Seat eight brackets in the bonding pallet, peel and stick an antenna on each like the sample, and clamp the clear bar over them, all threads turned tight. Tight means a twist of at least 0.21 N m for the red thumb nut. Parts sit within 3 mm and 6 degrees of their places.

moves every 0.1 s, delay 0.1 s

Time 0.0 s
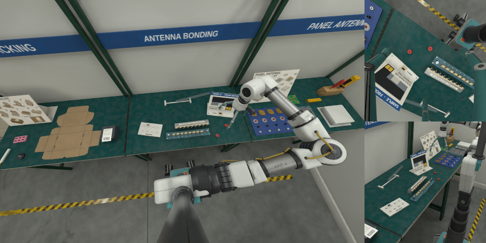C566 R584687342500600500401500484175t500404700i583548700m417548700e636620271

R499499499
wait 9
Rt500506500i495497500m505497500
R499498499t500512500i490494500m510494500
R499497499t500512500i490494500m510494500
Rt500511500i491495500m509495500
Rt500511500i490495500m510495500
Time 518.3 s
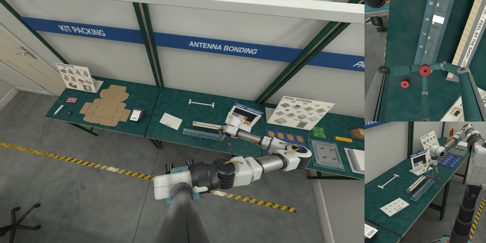C565 R594773336500600500554500584023t500482698i516508699m484508698e642656271

R499499499501574500500
R499499499501573500500
R499498499501573500500
R499498499500570501500
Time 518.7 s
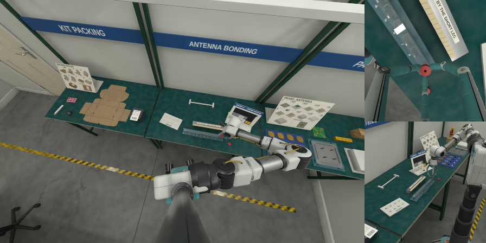C565 R594773336500600500598499521023t500482698i516508699m484508698e642656271

R499499500500552501500
R499499500500531500500
hold
Ri495496498m506496498
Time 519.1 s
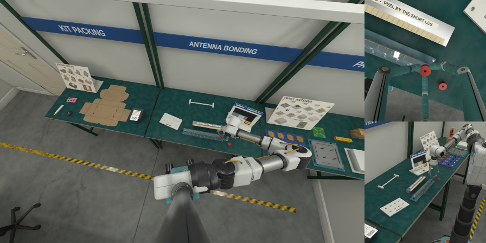C565 R594773336500600500595500468023t500482698i516509699m484509699e642656271

Rt500505499i494495498m508495498
Rt500506499i493495498m509495497
Rt500505499i494496499m507496498
Rt500501499i498499499m502498499
Rt500499500i501500500m499500500
Rt500498500i501501500m499500500
Rt500498500i502501500m498501500
Rt500498500i502501500
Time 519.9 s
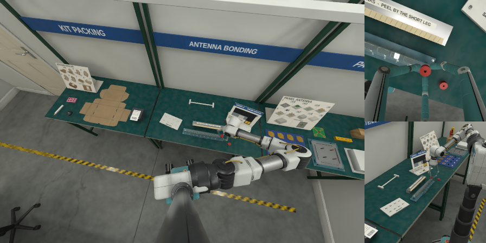C565 R594773336500600500594500466026t500481699i517509699m482510699e642656271

hold
hold
R499499498500496500500t500499500i501501500m499500500
R499499498500477500500t500498500m499501500
R499498498500455500500t500498501i502501501
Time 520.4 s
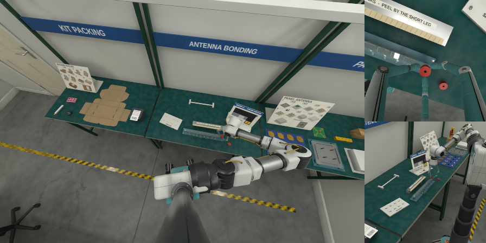C565 R594773336500600500595500468030t500479699i519510699m481510699e642656271

R499498499500438500500t500498501m499501501
R499498499500429500500i501501500
R499499499500426500500
R499499499500425499500
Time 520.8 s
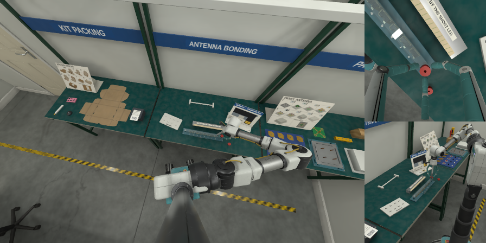C565 R594773336500600500595500530034t500477700i520511699m480512700e642655271

R499499499500424499500
R499499499500424500500
R499499499500424500500
R499499499500424500500
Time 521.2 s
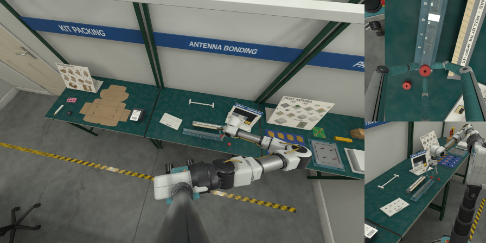C565 R594773336500600500544500590034t500477700i521512699m480512700e642656271

R499498499500424499500
R499498499500424499500
R499499498500424499500
R499499499500424500500
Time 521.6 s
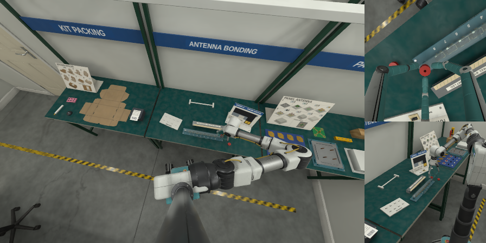C565 R594773336500600500465500594034t500477700i521512699m480512700e642655271

R499499499500424500500
R499499499500424500500
R499499499500424499500
R499499499500424499500
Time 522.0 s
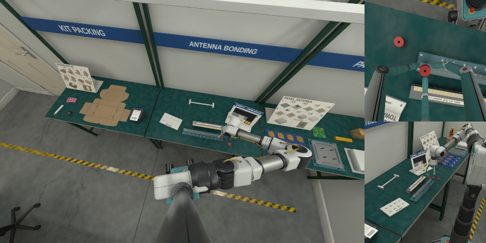C565 R594773336500600500408500539034t500477700i521512699m480512700e642655271

R499498499500424499500
R499498499500424499500
R499499499500425500500
R499499499500425500500
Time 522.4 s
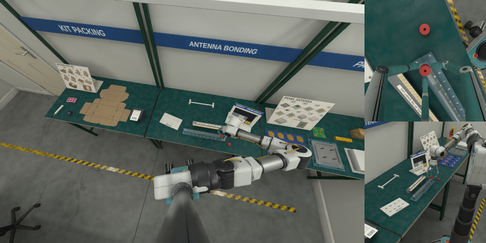C565 R594773336500600500409500459034t500477700i521512699m480512700e642655271

R499499499500424500500
R499499499500424499500
R499499499500424499500
R499498499500424499500
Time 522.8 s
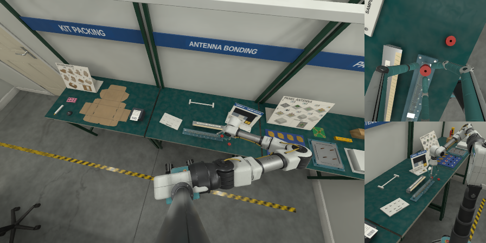C565 R594773336500600500467500406034t500477700i521512699m480512700e642655271

R499498499500424500500
R499498498500428500500
R500499498500447500500
R499499499500469500500
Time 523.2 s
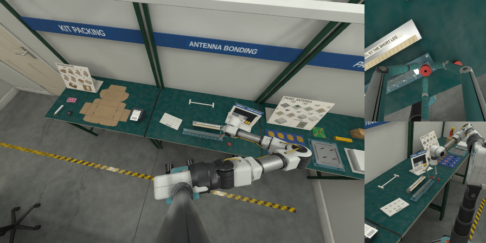C565 R594773336500600500544500410034t500477700i521512699m480512700e642655271

R499499499
Rt500503500i498499500m503498500
Rt500505500i496498500m505497500
Rt500505500m505497500
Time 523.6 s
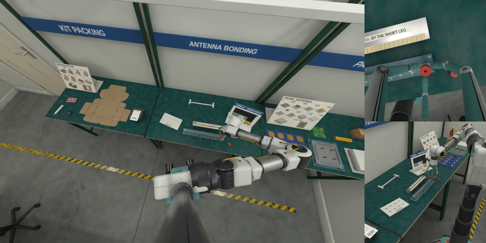C565 R594773336500600500560500420031t500478700i520511699m481511700e642655271

Rt500505500i496498500m505497500
Rt500504500i496498500m501500499
Rt500505498i494497498m507496497
Rt500516494i481489492m521488491
Rt500518493i477486490m525485490
R499498499500503500500m524486490
R499498499501522500500
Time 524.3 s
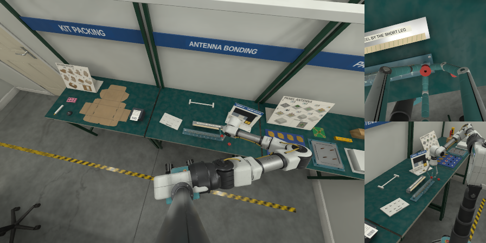C565 R594773336500600500560500420021t500484699i515510699m486509699e642655271

R499498499501544500500t500518494
R500498499501562500500t500518493i477486490m523484489
R500498499500571500500
R500498499500575500500
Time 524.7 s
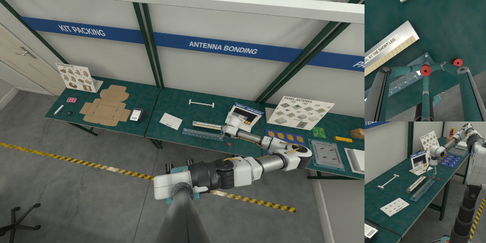C565 R594773336500600501519501402021t500484699i516509699m486509699e642655271

R499498499500576500500t500519493i476487490m524483489
R499498499500576500500t500523491i471484487m528480486
R499498499500576500500t500525490i468482485m531478484
R499498499500576500500t500526490
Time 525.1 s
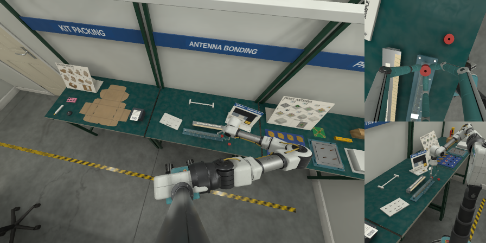C566 R594773336500600500442500418020t500484698i515509699m486509699e642655271

R499498499500576500500
R499498499500576500500
R499498498501576500500
R499498498501576500500
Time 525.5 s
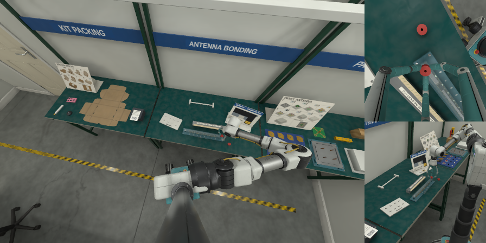C566 R594773336500600500401500486020t500484698i515509699m487509699e642655271

R499498498501576500500
R499498499500576501500t500525490i469482485m530477484
R499498499500576501500
R499498499500576501500
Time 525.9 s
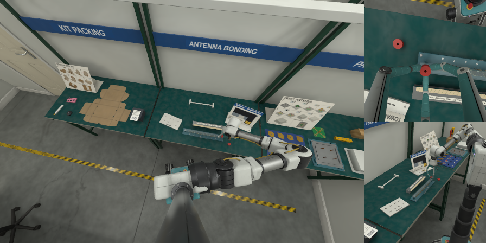C566 R594773336500600500422500563020t500484698i515509699m486509699e642655271

R499498499500576500500t500526490i468481484m531477484
R498497499500576500500
R498497499500576500500t500527489i467480483m532476482
R498497499500576500500
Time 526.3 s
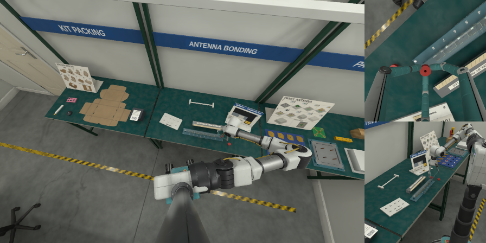C566 R594773336500600500492500600020t500484698i515509699m486508699e642655271

R499498499501576500500
R499498499501576500500m533476482
R499497499501575500500
R499497499500575501500
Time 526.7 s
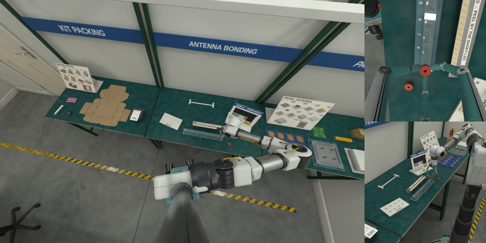C565 R594773336500600500567499574020t500484698i514509698m486508699e642655271

R499497499500576501500
R499497499500576500500
R499497499500572500500
R499497499500553500500
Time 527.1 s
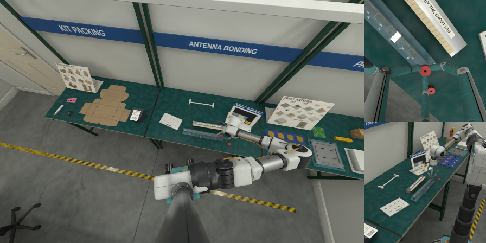C566 R594773335500600500600500503020t500484698i514509698m486508699e642655271

R499497499501532500500
Re500501498
Ri467479483m533475482
hold
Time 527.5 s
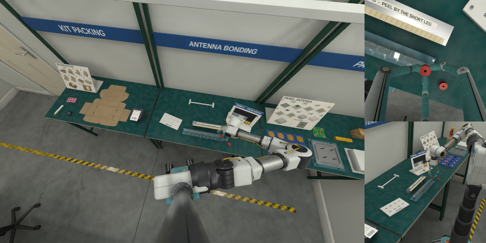C566 R594773335500600500594500466020t500484698i514509698m486508699e642655271

R499497499500500500500
hold
hold
Rt500521492i475484488m525481488
Rt500507498i491494497m509493497
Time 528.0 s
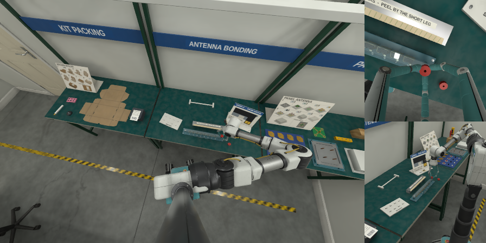C566 R594773335500600500594500466020t500483698i514509699m485508699e642655271

Rt500499500i501500500m499500500
Rt500499500i501501500m499501500
Rt500499500i501501500m499501500
Rt500498500i501501500m499501500
R499499499t500497500i503501500m498501500
hold
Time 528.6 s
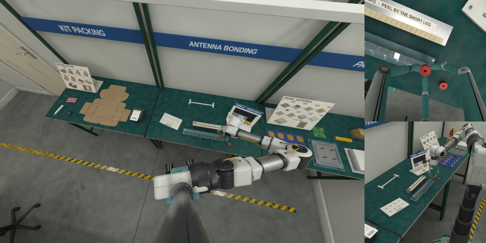C565 R594773336500600500594500466026t500481699i517510699m483510700e642655271

Rm497501500
Rt500499500
R499499499500496500500t500498500i501500500m498501499
R499499499500477500500m499501500
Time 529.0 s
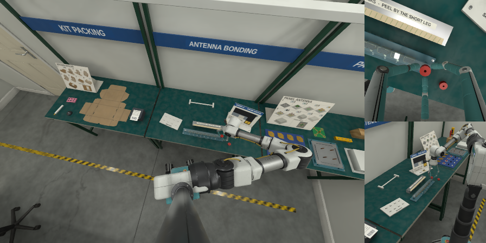C565 R594773336500600500594500466032t500478699i519511699m480511700e642655271

R499499499500455500500
R499499499500438499500i501501500
R499499499500429499500t500500501
R499499498500426499500
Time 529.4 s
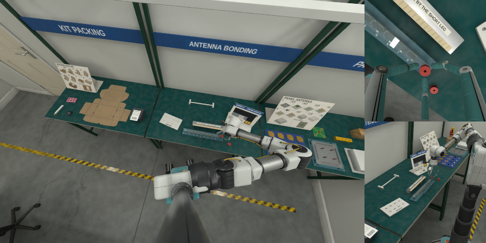C565 R594773336500600500599500511035t500476699i520512699m479512700e642655271

R499498498500424500500
R499498499500424500500
R499498499500424500500
R499499499500424500500
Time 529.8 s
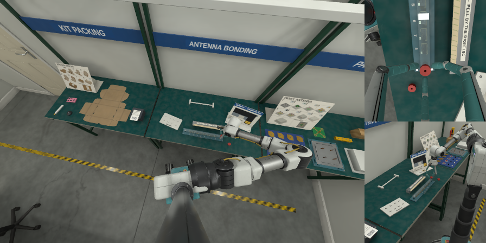C565 R594773336500600501561500579035t500476700i521512699m479512700e642655271

R499499499500424499500
R499499499500424499500
R499499499500424499500
R499499499500424500500
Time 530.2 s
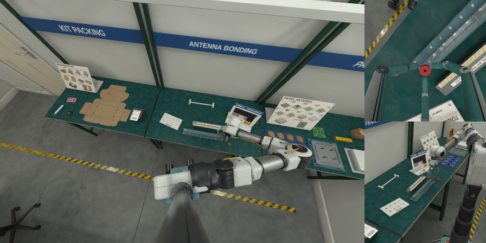C565 R594773336500600501484499599035t500476700i521512699m479512700e642655271

R499499499500424500500
R499498499500424500500
R499498499500424499500
R499498499500424499500
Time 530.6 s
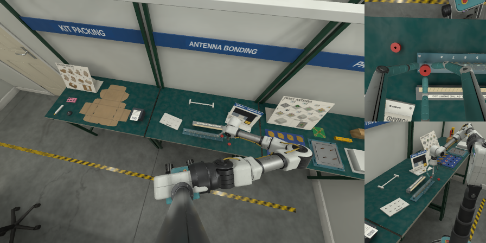C565 R594773336500600500417499556035t500476700i521512699m479512700e642655271

R499499499500424499500
R499499499500424499500
R499499499500425500500
R499499499500425500500
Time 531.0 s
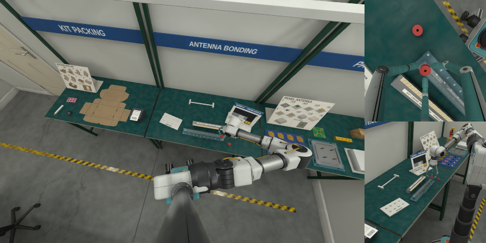C565 R594773336500600500402500478035t500476700i521512699m479512700e642655271

R499499499500424500500
R499499499500424499500
R499499499500424499500
R499499499500424499500
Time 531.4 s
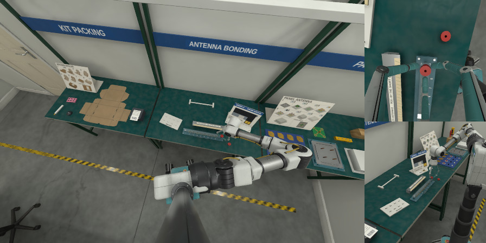C565 R594773336500600500449500414035t500476700i521512699m479512700e642655272

R499498499500424500500
R499498499500424500500
R499498498500428500500
R499499498500447500500
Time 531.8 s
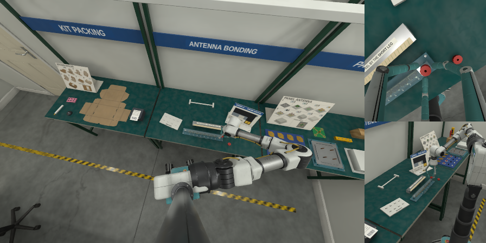C565 R594773336500600500527500404035t500476700i521512699m479512700e642655272

R499499499500469500500
hold
Rt500504500i498499501m503499500
Rt500506500i496498501m505498500
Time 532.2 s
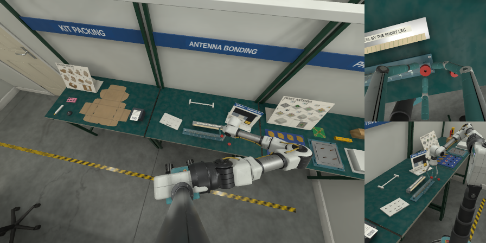C565 R594773336500600500560500420035t500476700i521512699m479512700e642655272

Rt500506500i496497500m505497500
Rt500505500i495497500m505497500
Rt500504499i496497499m503498499
Rt500512495i485492494m514492494
R499499498500503500500t500520492i476486489m524486489
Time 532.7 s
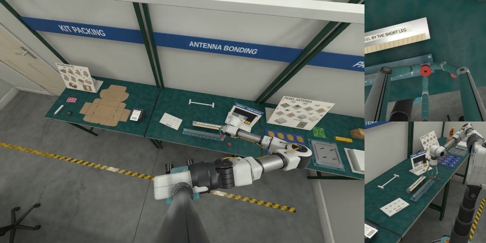C565 R594773336500600500560500420024t500482700i516509700m484510700e642655272

R499499498500522500500t500520492i476486489m524486489
R499498498500544500500t500522492i473485488m527484488
R499498498501563500500t500524491i470485486m529482486
R499498498501571500500t500524490i467485485m529480485
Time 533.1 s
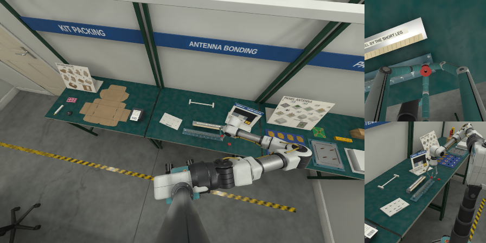C566 R594773336500600500545500411020t500484699i516507699m486510699e642655272

R499498498500574500500i467486485
R499498498500575500500
R499498498500576500500t500525490i466486484m530479484
R498497498500576500500t500526490i465485484m532478484
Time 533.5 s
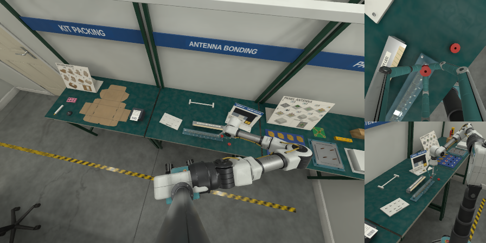C566 R594773336500600500470500405020t500485698i515507699m486509699e642655271

R498497499500576500500m533478483
R498497499500576500500t500527489i465484483
R498498499501576500500i465485484m533478483
R498497499501576500500t500526490
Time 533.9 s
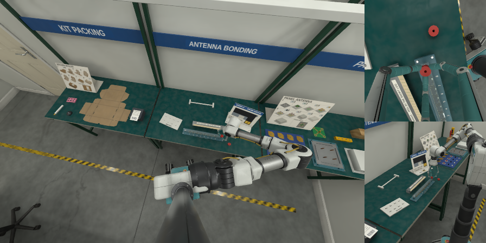C566 R594773335500600500410500456020t500485698i515507699m486509699e642655271

R498497499501576500500
R498497500500576501500
R498497500500576501500
R498497500500576501500
